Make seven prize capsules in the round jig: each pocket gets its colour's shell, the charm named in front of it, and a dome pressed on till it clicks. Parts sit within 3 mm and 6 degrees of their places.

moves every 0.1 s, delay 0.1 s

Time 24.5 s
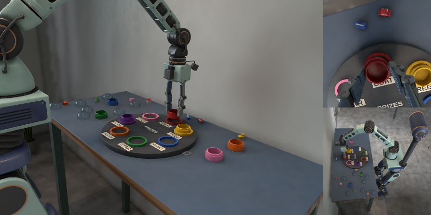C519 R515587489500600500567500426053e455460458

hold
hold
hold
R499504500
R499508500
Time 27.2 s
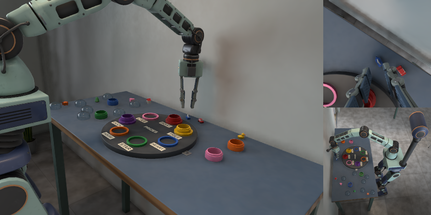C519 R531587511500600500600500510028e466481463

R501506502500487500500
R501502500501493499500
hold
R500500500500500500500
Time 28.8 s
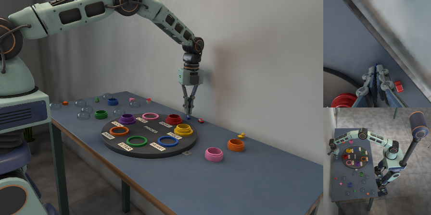C519 R531595511500600500596500528001e468486463

R500499500500503500500
R500497500500506500500
R499495500500511500500
R499493500500516500500
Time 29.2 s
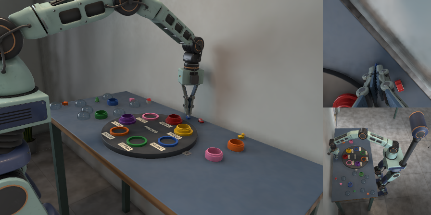C519 R531594511500600500598500522001e468485463

R499491499500519500500
R499491498500519500500
R498491498500519500500
R497491497500519500500
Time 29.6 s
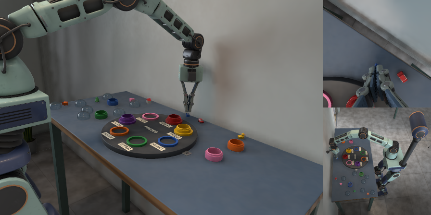C519 R531590511500600500600500494001e466482464

R497491496500519500500
R497493496500519501500
R498493495500519501500
R496494495500519501500
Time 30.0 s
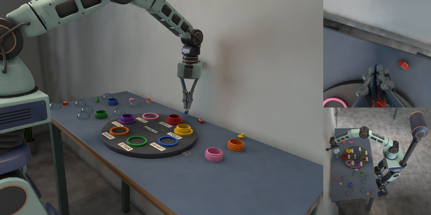C519 R530587509500600500594500465001e464478464

R495493494500519500500
R495493495500519500500
R496495494499519500500
R496495493499519500500
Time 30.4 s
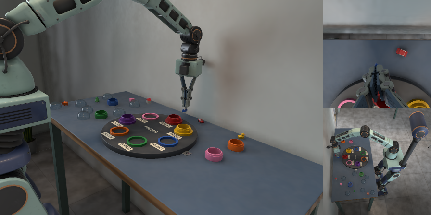C519 R528584506500600500580500440001e461473464

R495496492500519500500
R494495493500519500500
R495496493500518501500
R495496493500519501500
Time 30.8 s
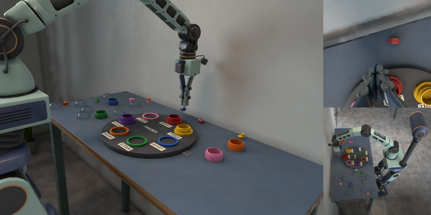C519 R526582503500600500560500420001e458469464

R495497492500519500500
R495497493500519500500
R495497493500519500500
R495498493500519500500
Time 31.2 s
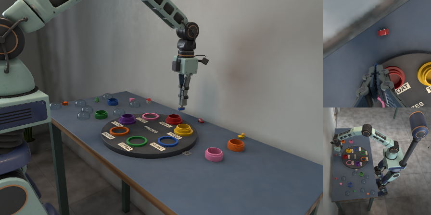C519 R524580500500600500534500406001e456466464

R494498492500519500500
R494498492500518501500
R495498492499518501500
R495499493499519500500
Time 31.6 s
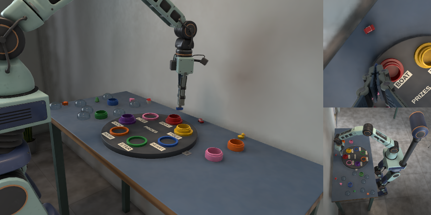C519 R521580497500600500506500400001e453463465

R495498493500519500500
R494499492500519500500
R494500492500519500500
R494500493500519500500
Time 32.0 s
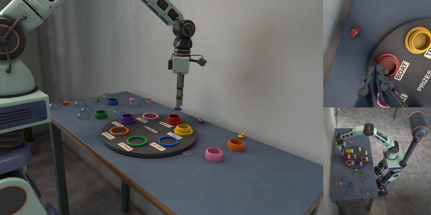C519 R519579493500600500477500403001e450460465

R495500492500519500500
R495502492500519500500
R495504493500519501500
R496505494500518500500
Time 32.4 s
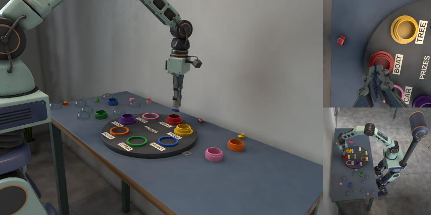C519 R516580490500600500450500414001e448459466

R497506496500518500500
R499505498500518500500
R499504499500514500500
R500503500500508500500
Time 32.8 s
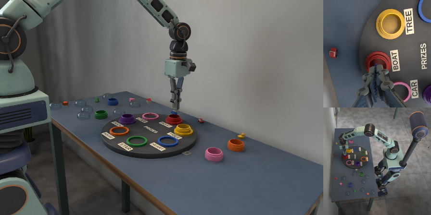C519 R516582488500600500429500430001e447459468

R500501500
R500500500500501500500
hold
hold
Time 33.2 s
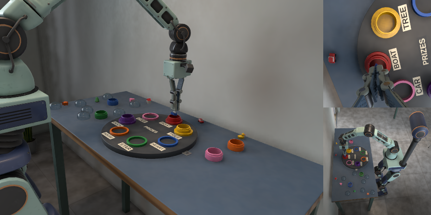C519 R515582488500600500425500434001e447459468

R500509499
R500518498
R501517499
R501509500
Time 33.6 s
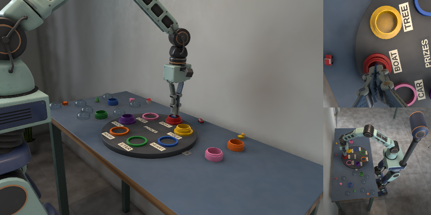C519 R516588488500600500425500434001e449462469

R500504500500500500500
R500502500500500500510
R500500500500500500507
hold
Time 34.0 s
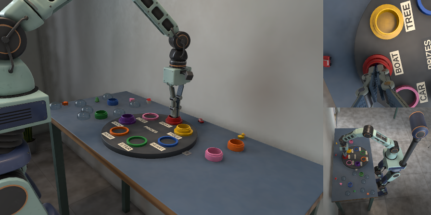C519 R516589488500600500425500434013e450463469

hold
hold
hold
R499493501500498500500
R495486503500496500500
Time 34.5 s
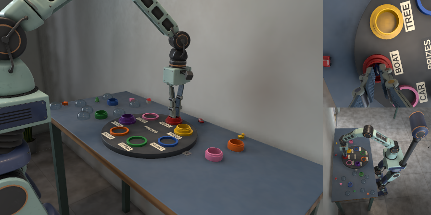C519 R515588488500600500426500433013e449462469

R485483511500492500500
R475485519500488500516
R466492526500487500500
R461499530499486500500
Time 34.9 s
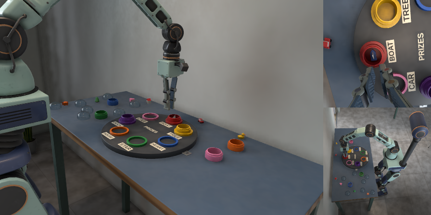C519 R506582495500600500437501422020e442456470

R458502532499486500500
R458502532500486501500
R459502531500487501500
R458502532500486500500
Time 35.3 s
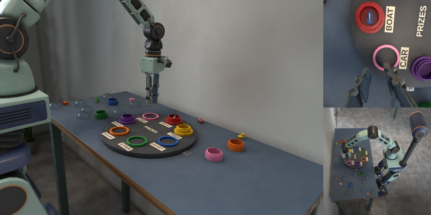C519 R488582509500600500455500411029e433453474

R458502532500486500500
R458502532500486501500
R460502530500487501500
R459502531500487500500
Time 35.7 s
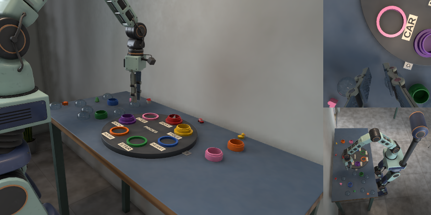C519 R467584525500600499477499403029e424452479

R459502531500487500500
R459502531501487500500
R459502531501486500500
R458502531500486500500
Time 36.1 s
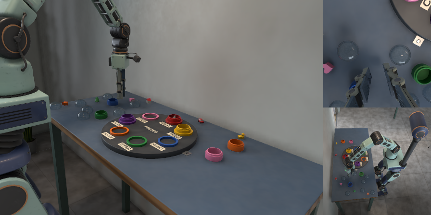C519 R452584537501600500495500400029e416452484

R457502532500486501500
R458502532500486501500
R460502531500487500500
R459503531501486500500
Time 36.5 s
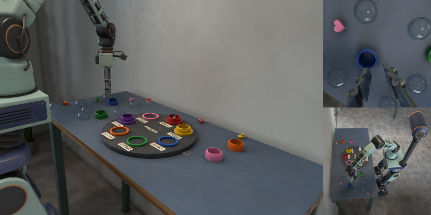C519 R433585551500600499515499401029e409456490

R465505526501486500500
R475506519500487500500
R485507512500491501500
R493507506501495501500
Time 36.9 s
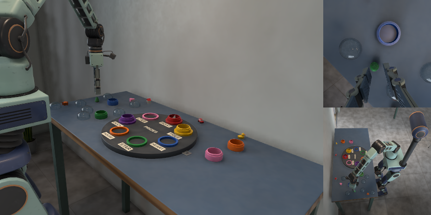C519 R422588559500600499533499406029e405460495

R497504502
R499501500500499500500
hold
hold
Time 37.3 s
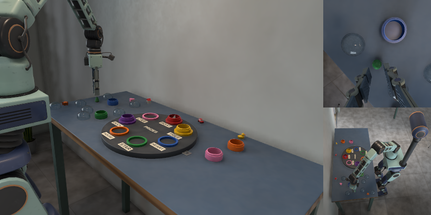C519 R421589560500600500535500406029e405461495

R501507500500494500500
R502514500500489500500
R502515500500492500500
R500510500
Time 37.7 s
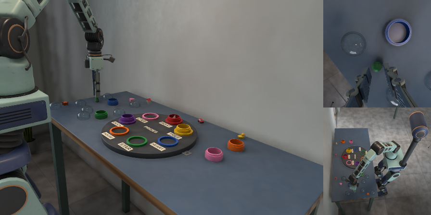C519 R422593560500600499545499411029e406464497

R499506500
hold
R500502500
R500501500500500500481
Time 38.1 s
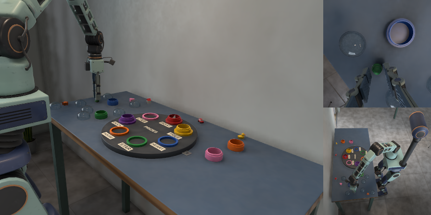C519 R421595560500600500545500411029e407464497

hold
hold
R500500500
hold
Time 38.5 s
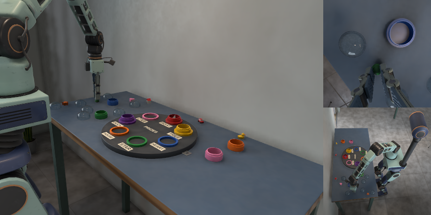C519 R421595560500600500545500411015e407465498

hold
R500500500500500500494
hold
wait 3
R502493498
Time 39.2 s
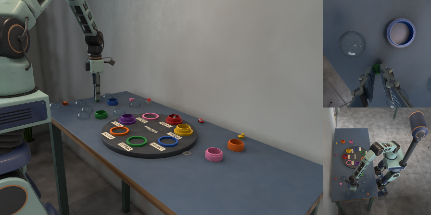C519 R421595560500600500545500411015e407465498

R505485495
R514480487501499500500
R524479478
R532482469
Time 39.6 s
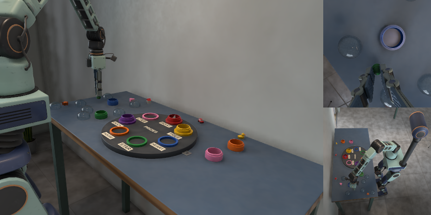C519 R427588554500600501546501411015e409458491

R537487464499499500500
R541491462
R541494463499499500500
R541496462
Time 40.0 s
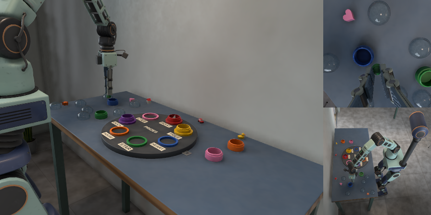C519 R444583538500600501547501412015e417450482

R540497461
R541497461499499500500
R541498462
R541497462500499499500
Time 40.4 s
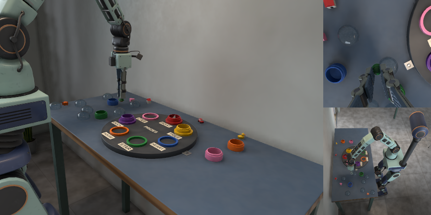C519 R462582522499600500548500412015e426447473

R541497461
R541497460
R541497461499499500500
R540497462
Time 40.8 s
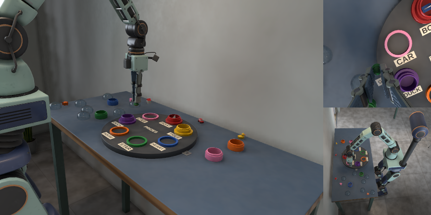C519 R479580505500600500549500413015e434446464

R541497462e521502478
R541497462500499500500e520503478
R541497461e519504480
R540498462500499499500
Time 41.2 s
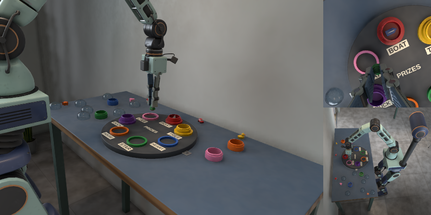C519 R497579488499600500550501414015e443448455

R540498462
R540499462
R539502463
R533505469500499500500
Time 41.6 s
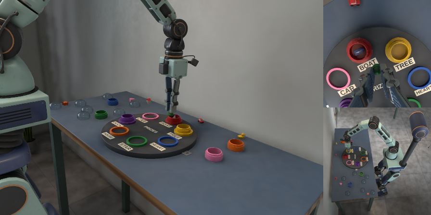C519 R514579471500600500551500414015e452452447

R525507476
R515508486
R508508493
R503506498
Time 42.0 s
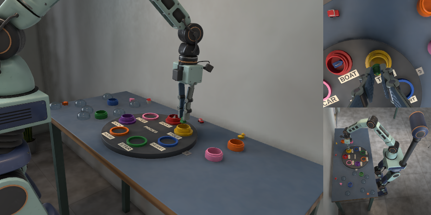C519 R522582464499600500552501414015e457456444

hold
hold
hold
hold
R499508500
